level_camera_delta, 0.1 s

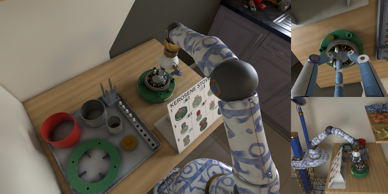R 132 622 528, 0 100 0, -99 0 11, 16, tips 0 -16 146, 14 8 146, -14 8 146. Base. Camera 1636, 4 84 54, 100 -5 0

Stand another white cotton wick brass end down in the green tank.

R476481469499515499503t500499501i501501501m499502501 B500500500
